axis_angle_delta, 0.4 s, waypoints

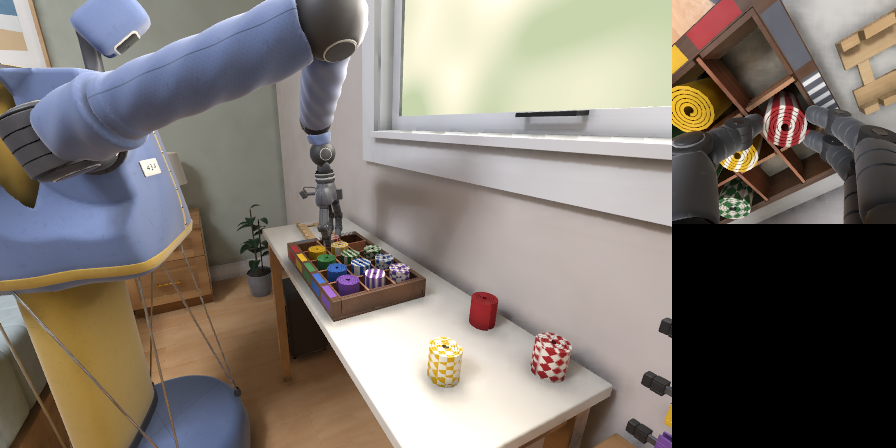R 621 39 76, 5 0 -100, 37 93 2, 44, tips 0 -34 176, 15 33 178, -15 33 178. Base. Camera 530 -929 434, 11 94 -31, 99 -12 -3

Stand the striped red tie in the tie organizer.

position: 0.0 0.1 -0.1; gripper: 4.6; thumb: 0.0 -0.2 0.0; index: 0.0 0.2 0.0; middle: 0.0 0.2 0.0
base: 0.0 0.0 0.0
